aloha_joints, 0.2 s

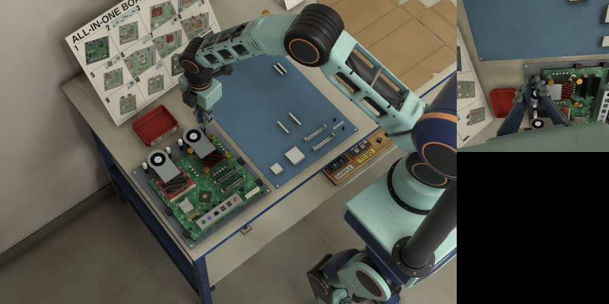R joints -22 52 2 84 -2 44 -77, 555 231 85, 0 0 -100, -98 -21 0, 10. Torso joints 430. Base. Camera -184 678 1521, 38 -27 -88, -61 -80 -2
[-0.386, 0.916, 0.040, 1.458, -0.042, 0.769, -1.340, 0.08, 0.430, 0.000, 0.000, 0.000]

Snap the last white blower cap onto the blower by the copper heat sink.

[-0.386, 0.925, 0.040, 1.455, -0.043, 0.762, -1.339, 0.00, 0.430, 0.000, 0.000, 0.000]
